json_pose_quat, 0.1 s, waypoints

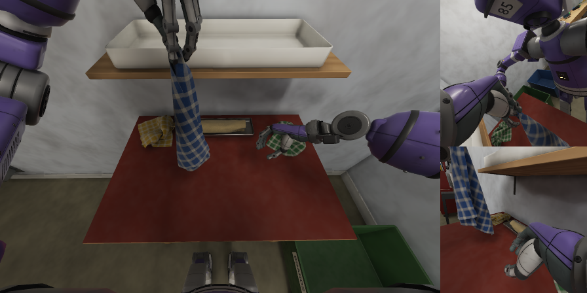R 370 -149 163, -24 46 -86, 82 57 8, 30, tips 15 24 124, 21 69 125, 4 69 125, -13 70 122. L 350 68 467, -11 -13 -99, 43 89 -16, 0, tips 13 -49 123, 25 -46 124, 4 -52 127, -13 -47 122. Base. Head 0 54. Camera 96 0 568, 58 0 -81, 0 -100 0
{"right": {"position": [0.370, -0.149, 0.163], "rotation": [0.218, -0.437, -0.858, -0.157], "gripper": 0.030, "thumb": [0.015, 0.024, 0.124], "index": [0.021, 0.069, 0.125], "middle": [0.004, 0.069, 0.125], "ring": [-0.013, 0.070, 0.122]}, "left": {"position": [0.350, 0.068, 0.467], "rotation": [0.040, -0.222, -0.971, 0.074], "gripper": 0.000, "thumb": [0.013, -0.049, 0.123], "index": [0.025, -0.046, 0.124], "middle": [0.004, -0.052, 0.127], "ring": [-0.013, -0.047, 0.122]}, "base": [0.000, 0.000, 0.000], "head": [-0.001, 0.948]}

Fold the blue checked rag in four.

{"right": {"position": [0.374, -0.113, 0.173], "rotation": [0.324, -0.356, -0.856, -0.188], "thumb": [0.015, 0.023, 0.124], "middle": [0.004, 0.070, 0.126]}, "left": {"position": [0.344, 0.061, 0.471], "rotation": [0.041, -0.336, -0.939, 0.056], "thumb": [0.017, -0.068, 0.115], "index": [0.020, -0.036, 0.120], "middle": [0.005, -0.040, 0.121], "ring": [-0.013, -0.048, 0.122]}, "head": [-0.012, 0.931]}
